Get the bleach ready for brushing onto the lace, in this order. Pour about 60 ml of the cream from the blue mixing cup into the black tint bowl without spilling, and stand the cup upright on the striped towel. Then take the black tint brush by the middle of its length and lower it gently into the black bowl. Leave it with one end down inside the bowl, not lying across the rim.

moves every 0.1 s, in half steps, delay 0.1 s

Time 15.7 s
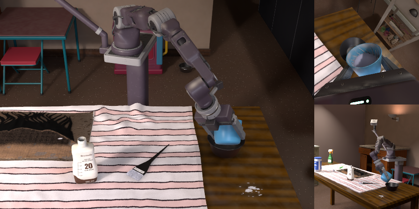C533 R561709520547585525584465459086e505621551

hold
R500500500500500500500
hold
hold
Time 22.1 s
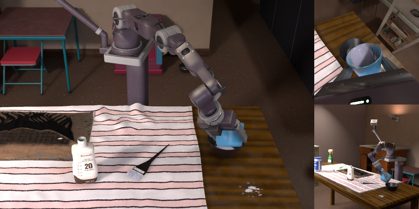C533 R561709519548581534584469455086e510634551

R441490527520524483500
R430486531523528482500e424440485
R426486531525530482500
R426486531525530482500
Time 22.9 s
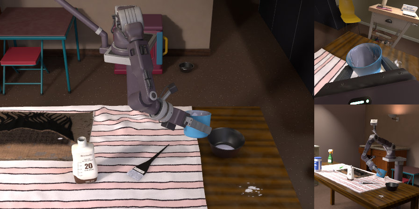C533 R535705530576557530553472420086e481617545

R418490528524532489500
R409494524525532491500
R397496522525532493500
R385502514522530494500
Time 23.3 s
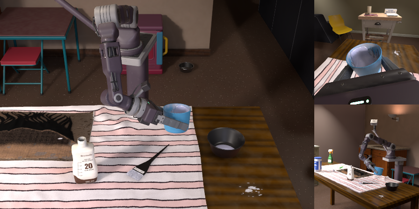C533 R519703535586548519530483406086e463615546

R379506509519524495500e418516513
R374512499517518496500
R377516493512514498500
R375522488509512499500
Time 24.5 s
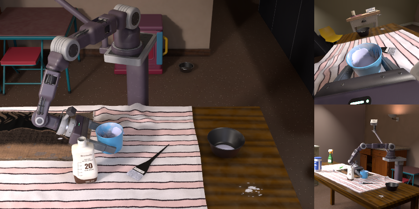C533 R465726533591541505506500400086e426644553

R501522498
R501512498
hold
R500500500
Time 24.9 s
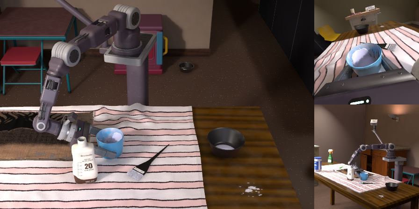C533 R465730533591542505506500400086e427650553

hold
hold
R500502500500500500524
hold
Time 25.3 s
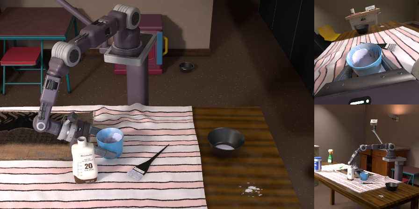C533 R465730533591542505505500400086e427649553

R500500500
hold
hold
hold
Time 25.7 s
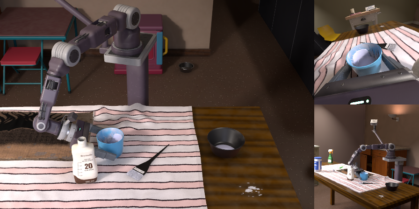C533 R465730533591542505505500400110e427650553

hold
hold
hold
hold
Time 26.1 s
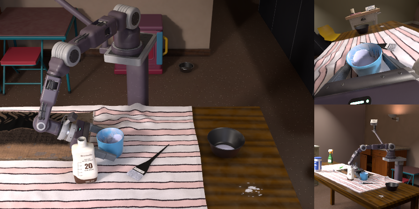C533 R465730533591542505505500400110e427650553

hold
hold
hold
hold
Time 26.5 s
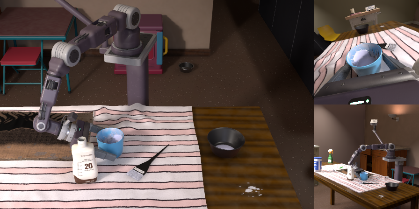C533 R465730533591542505505500400110e427650553

hold
hold
hold
hold
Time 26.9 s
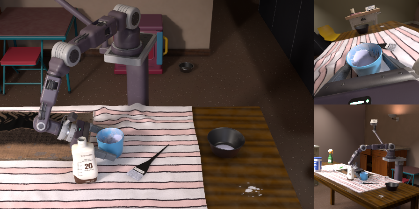C533 R465730533591542505505500400110e427650553

hold
R500490500498500504500
R498478499499500508500
R498456499499500517500
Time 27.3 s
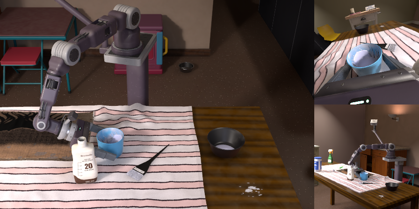C533 R465729533590543505505500400110e427649553

R496436500499498523460
R497416501499498532460e553358494
R500410500498498536460e571350502
R517430501499496539500
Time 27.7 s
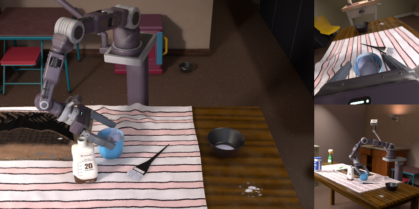C533 R464716533581559504506500400106e432628552

R533458503499492539460
R547484507499490539462
R553496507497490538500
R554500506495488537500
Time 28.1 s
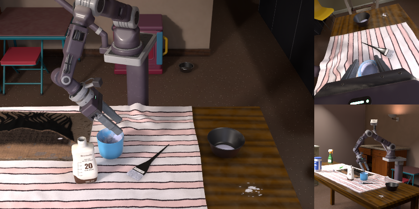C533 R471708534562578506510500400047e450606553

R551502502493484536500
R551502498494478534500
R549504493494474530500
R545506486493470525500
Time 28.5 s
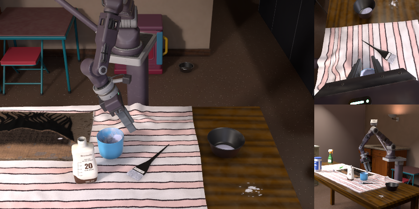C533 R481709534541591509522500402036e470597555

R538508482493468521500
R535510478492464518500
R534510477494462515500
R532510477492462514500
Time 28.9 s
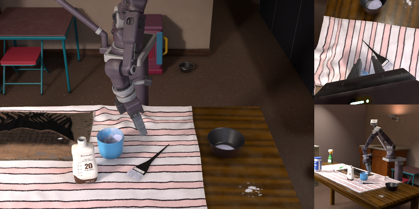C533 R488710530526596512543500410036e486597556

R533512475493464512500
R530518476490464513500
R527526477488464512500
R519546480486466513500
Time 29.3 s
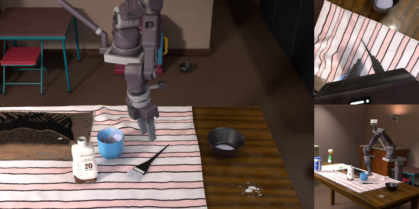C533 R494713526514598512564500423036e496601557

R513566484486468513500
R504576491486474513500
R501574494486480512500
R499558497488486508500
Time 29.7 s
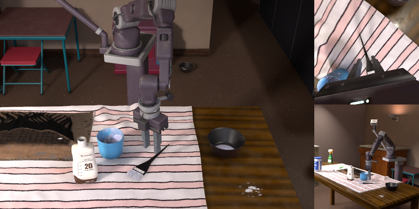C533 R497726523503600505578501438036e504609556

R499538497491492505500
R498518499495496502500
hold
hold
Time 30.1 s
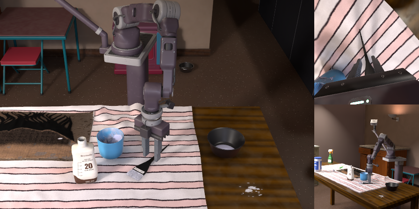C533 R496732522500600500582500442036e507614555

hold
R502502501
R502508501
R500512500
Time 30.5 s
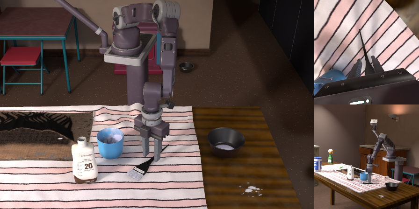C533 R496733522500600500581500442036e507614555

R499512502
R499512502
R500514500
R500514500
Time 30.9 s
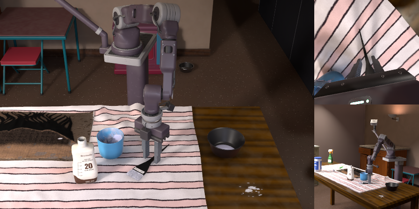C533 R496735523500600500581500442036e507616554

R500512500
R500500500
hold
hold
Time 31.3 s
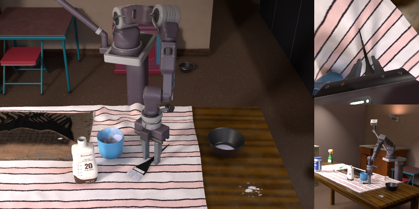C533 R496736523500600500581500442036e507617554

hold
hold
hold
R500498500
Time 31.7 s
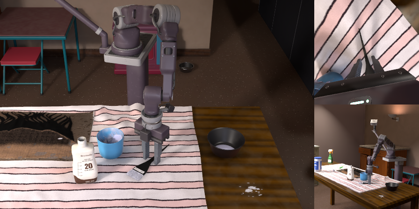C533 R496736523500600500581500442036e507617554

R500498500500500500490
R500498500500500500490
R500500500500500500490
R500500500500500500490
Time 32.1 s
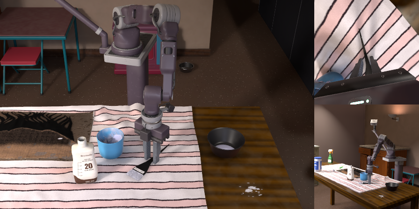C533 R496736523500600500581500442026e507617554

R500500500500500500490
R500500500500500500492
R500500500500500500492
R500500500500500500492
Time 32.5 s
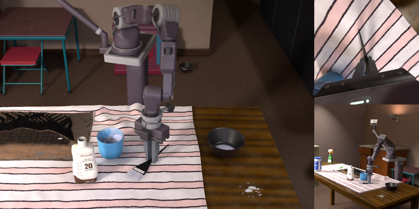C533 R496736523500600500581500442016e507617554

hold
R500500500500500500494
R500500500500500500494
R500500500500500500494
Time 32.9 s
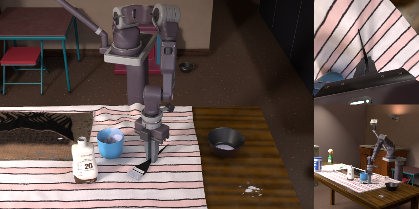C533 R496736523500600500581500442012e507617554

hold
hold
R500488500
R500474500503498499500
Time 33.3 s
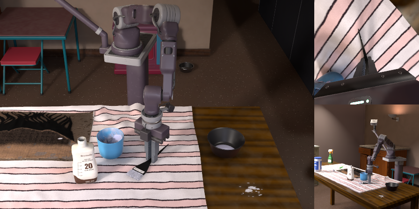C533 R496736523500600500581500442012e507617554

R504448502503496497500
R509426504506496496500
R529410514509494493500
R552410526514492493500
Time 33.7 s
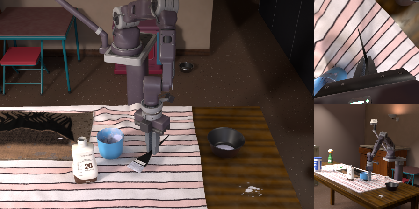C533 R498724523502600502583500444012e506610556

R579426538517490492500
R597446548517490490500
R610464553518490488500
R614472555518490488500
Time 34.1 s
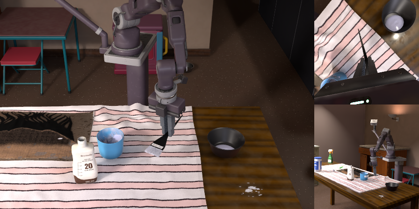C533 R513711531507599513586500449012e509600564

R614480555517488490500
R614484555517488490500
R614488555517490490500
R614490555517490490500e524520504
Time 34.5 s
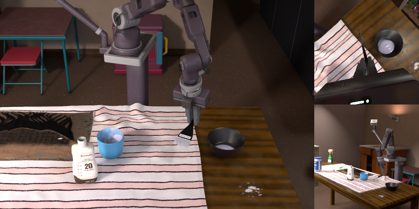C533 R535707541512596525590500456012e515600568

R614494555517490490500e518526494
R612496554519490491500e515534489
R603496548517492492500e517538490
R589498542514492493500e517538490
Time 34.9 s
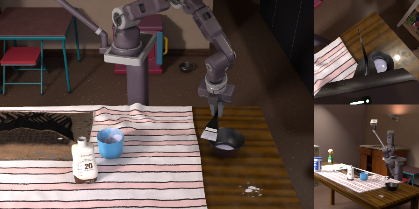C533 R557706552514592537593501462012e520605569

R564500529509494493500e512530492
R540500519e507520494
R520500509503500497500
hold
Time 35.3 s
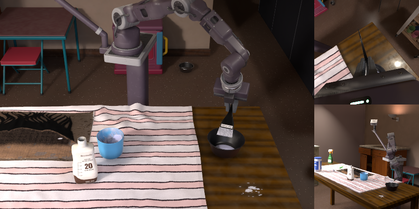C533 R568705557515589542594500466012e523611567

hold
hold
R499508497
R498518495503500499500
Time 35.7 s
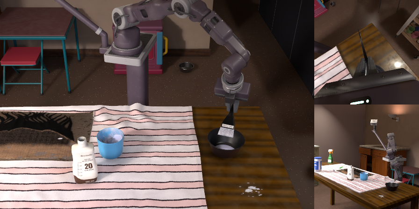C533 R568706558516589543594500465012e523612567

R496532490505500498500
R495542487505500498500
R495548485505500498500
R495548487505500498500
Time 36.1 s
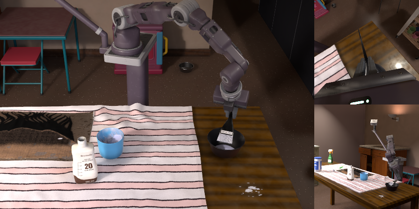C533 R568712556517587546594500466012e523617564

R496538490505500498500
R497526492503500497500
R498518495503500499500
R498514495503500499500
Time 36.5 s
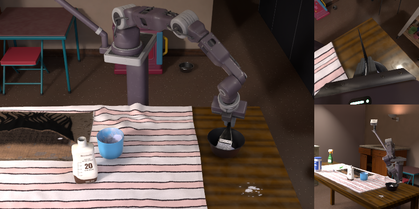C533 R567719554518585549594500466012e523626561

R499512497
R499510497
hold
hold
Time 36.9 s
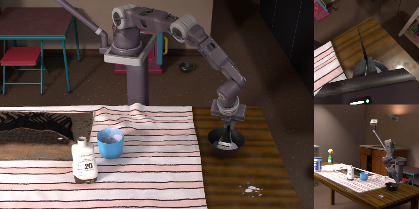C533 R567721553518585550594500466012e522629560

hold
hold
R500500500500500500512
hold
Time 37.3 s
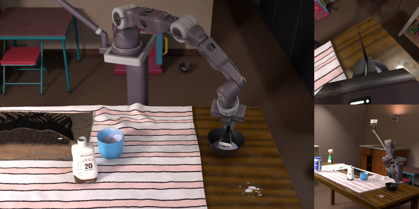C533 R567721553518585550594500466012e522629560

hold
hold
R501498498
R499490497
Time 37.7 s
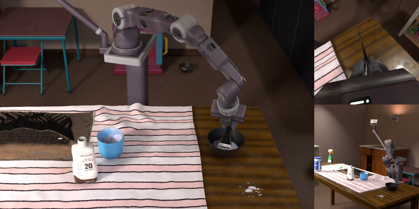C533 R567721553518585550594500466024e522629560

R498476495500500500536
R496454494
R492434492
R485416500
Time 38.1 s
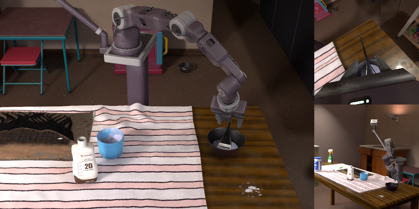C533 R566715552518585549594500466060e522626560

R477410508
R473416517502500501500
R475434518
R483454514
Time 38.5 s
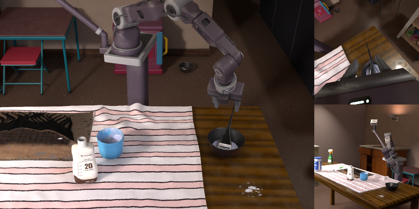C533 R562699554518585549594500465060e517612562

R490472509
hold
hold
hold
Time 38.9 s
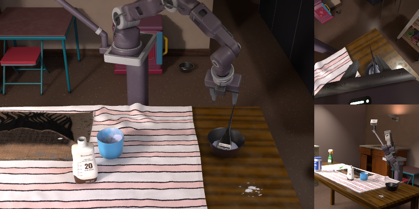C533 R560694555518585550594500465060e515606564

hold
hold
hold
hold
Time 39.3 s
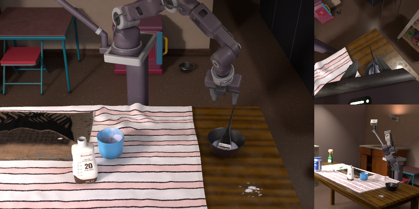C533 R560694555518585550594500466060e515606564

hold
hold
hold
hold
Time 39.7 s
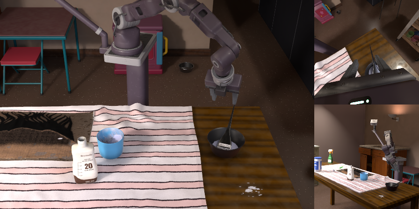C533 R560694555518585550594500466060e515606564

hold
hold
hold
hold
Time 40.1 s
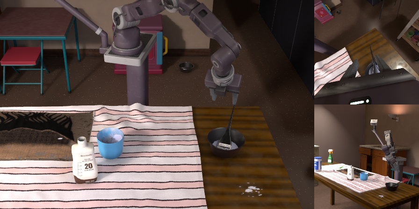C533 R560694555518585550594500466060e515606564

done
